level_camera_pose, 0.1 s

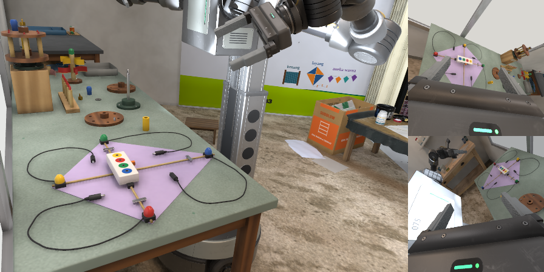R -233 3 1252, 43 41 -80, -87 41 -27, 110. L 57 84 673, -87 48 -3, -27 -43 86, 110. Camera 431, 3 40 92, 100 -8 0
R442501563543541420413541473110 L514521418413548497473457586110

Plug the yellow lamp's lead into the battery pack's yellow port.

L514521418413549497474458587110
